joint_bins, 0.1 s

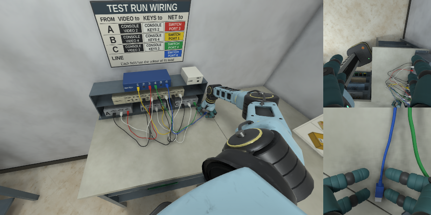R joints 31 74 -54 53 94 -66 -41, 366 -636 7, -1 4 -100, 97 22 0, 21, tips 19 -19 109, 19 19 109, -19 19 109, -19 -19 109. L joints 148 17 -146 40 -33 115 -17, 500 276 574, 0 0 -100, 91 -43 0, 112, tips 19 66 131, 19 -66 131, -19 -66 131, -19 66 131. Torso joints 764. Base. Head -38 45. Camera 117 -52 646, 56 -44 -71, -62 -79 0

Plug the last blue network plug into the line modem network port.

129 125 128 124 127 129 126 47 128 128 128 128 128 128 128 128 128 128 128 128 128 128 128 128 128 128 128 255 128 128 128 128 128 128 128 128 128 128 128 128 128 128 128 128 128 128
